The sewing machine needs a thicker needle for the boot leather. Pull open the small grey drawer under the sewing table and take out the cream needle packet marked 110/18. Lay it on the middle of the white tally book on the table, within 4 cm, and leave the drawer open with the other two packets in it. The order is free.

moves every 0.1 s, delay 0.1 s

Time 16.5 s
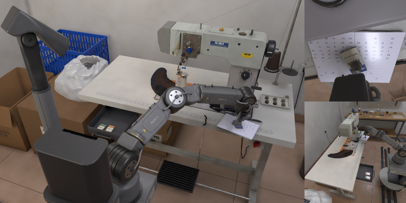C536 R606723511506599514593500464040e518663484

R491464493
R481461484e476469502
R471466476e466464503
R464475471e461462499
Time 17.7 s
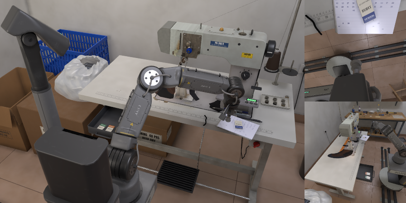C536 R584700494506599515593500464040e495638482

hold
hold
hold
hold
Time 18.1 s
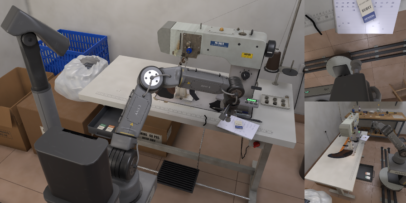C536 R584700494506599515593500464040e495638482

hold
hold
hold
hold
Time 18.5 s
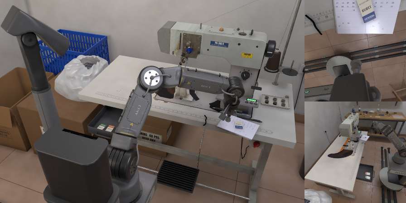C536 R584700494506599515593500464040e495638482

done
